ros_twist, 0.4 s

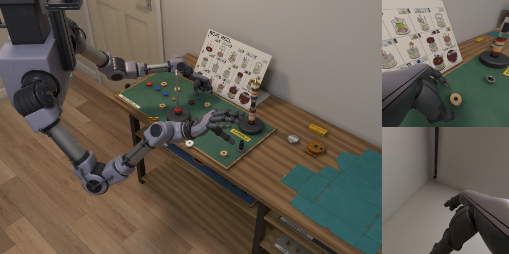R 684 -318 495, 92 -36 -18, 16 -9 98, 96, tips 15 -12 123, 26 105 124, 5 106 125, -16 106 122, -40 102 103. L 615 439 62, 16 -47 -87, -91 -41 6, 29, tips 15 -16 125, 23 -77 126, 5 -44 74, -11 -40 66, -27 -38 60. Base. Camera 544 -1308 1369, 0 75 -66, 100 -1 -1

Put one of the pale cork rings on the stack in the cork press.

right_twist: {linear: {x: 0.000, y: 0.000, z: 0.000}, angular: {x: 0.00, y: 0.00, z: 0.00}}
right_gripper: {position: 0.096}
right_thumb: {thumb_x: 0.000, thumb_y: 0.000, thumb_z: 0.000}
right_index: {index_x: 0.000, index_y: 0.000, index_z: 0.000}
right_middle: {middle_x: 0.000, middle_y: 0.000, middle_z: 0.000}
right_ring: {ring_x: 0.000, ring_y: 0.000, ring_z: 0.000}
right_little: {little_x: 0.000, little_y: 0.000, little_z: 0.000}
left_twist: {linear: {x: 0.035, y: -0.033, z: -0.065}, angular: {x: 0.00, y: 0.00, z: 0.00}}
left_gripper: {position: 0.028}
left_thumb: {thumb_x: 0.000, thumb_y: -0.003, thumb_z: 0.000}
left_index: {index_x: -0.001, index_y: 0.004, index_z: 0.000}
left_middle: {middle_x: 0.000, middle_y: 0.000, middle_z: 0.000}
left_ring: {ring_x: 0.000, ring_y: 0.000, ring_z: 0.000}
left_little: {little_x: 0.000, little_y: 0.000, little_z: 0.000}
cmd_vel: {linear: {x: 0.000, y: 0.000}, angular: {z: 0.000}}
